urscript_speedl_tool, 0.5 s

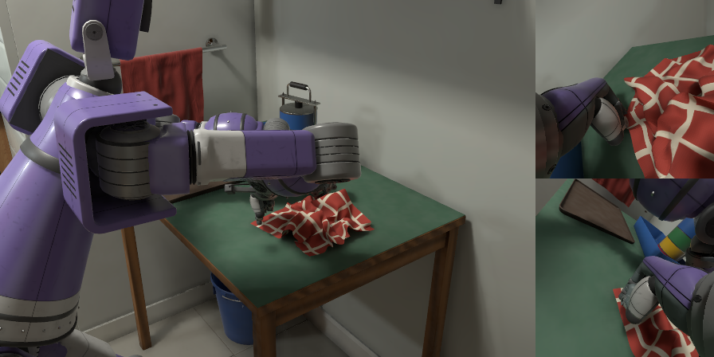R -34 668 1160, 0 100 9, -6 -9 99, 0, tips 21 44 80, 17 48 125, 6 43 74, -10 40 67. L 131 668 1268, 9 100 1, -99 9 -15, 0, tips 21 -44 80, 17 -47 124, 6 -44 74, -10 -40 66. Base. Camera 1461, -1 43 90, 100 2 0

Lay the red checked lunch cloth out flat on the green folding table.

speedl(in_tool([0.037, -0.012, 0.000, 0.00, 0.00, 0.00]), a=5) # right
rq_move(255) # right
set_thumb([0.000, 0.000, 0.000]) # right
set_index([0.000, 0.000, 0.000]) # right
set_middle([0.000, 0.000, 0.000]) # right
set_ring([0.000, 0.000, 0.000]) # right
speedl(in_tool([0.000, 0.000, 0.000, 0.00, 0.00, 0.00]), a=5) # left
rq_move(255) # left
set_thumb([0.000, 0.000, 0.000]) # left
set_index([0.000, 0.000, 0.000]) # left
set_middle([0.000, 0.000, 0.000]) # left
set_ring([0.000, 0.000, 0.000]) # left
set_base([0.000, 0.000, 0.000])
